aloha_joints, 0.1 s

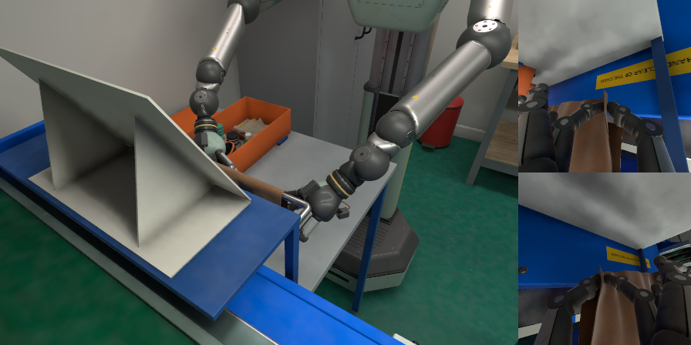R joints 77 24 -106 46 -16 15 -6, 836 -135 155, 58 51 -64, -65 76 1, 0, tips 0 -11 143, 23 77 145, 0 5 144, -23 79 144. L joints 73 16 -98 38 -20 13 -11, 845 82 147, 58 -51 -64, 65 76 -1, 0, tips 0 11 144, 23 -85 142, 0 -6 144, -23 -79 145. Torso joints 888. Base. Camera 1274 372 711, -62 -49 -61, -59 80 -5
[1.276, 0.278, -1.719, 0.671, -0.345, 0.231, -0.191, 0.00, 0.000, 0.011, 0.144, 0.023, -0.085, 0.142, 0.000, -0.006, 0.144, -0.023, -0.079, 0.145, 1.335, 0.411, -1.844, 0.803, -0.277, 0.269, -0.103, 0.00, 0.000, -0.011, 0.143, 0.023, 0.077, 0.145, 0.000, 0.005, 0.144, -0.023, 0.079, 0.144, 0.888, 0.000, 0.000, 0.000]

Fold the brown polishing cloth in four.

[1.276, 0.278, -1.719, 0.671, -0.345, 0.231, -0.191, 0.00, 0.000, 0.007, 0.142, 0.023, -0.088, 0.140, 0.000, 0.000, 0.141, -0.023, -0.077, 0.146, 1.335, 0.411, -1.844, 0.803, -0.277, 0.269, -0.103, 0.00, 0.000, -0.005, 0.141, 0.023, 0.077, 0.145, 0.000, -0.002, 0.141, -0.023, 0.078, 0.145, 0.888, 0.000, 0.000, 0.000]
